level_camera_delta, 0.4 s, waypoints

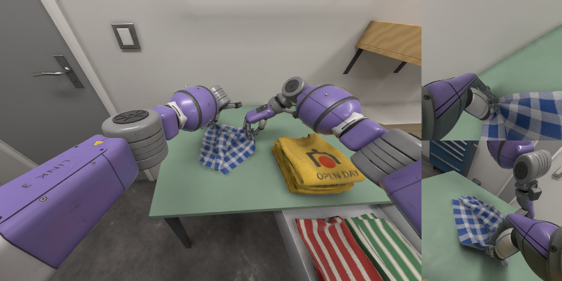R 172 402 436, 0 100 0, -99 0 14, 0, tips 16 40 124, 22 52 126, 3 50 126, -13 47 121. L 12 426 539, 0 100 2, 22 2 -97, 0, tips 17 -45 122, 23 -54 125, 3 -48 124, -13 -48 122. Base. Head 0 45. Camera 1250, 0 71 71, 100 0 0

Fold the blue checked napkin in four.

R500500500t505534481i496476488m502489494r500500500 L501473495502505501500t503473486i496520491m501507496r500501500 B500500500
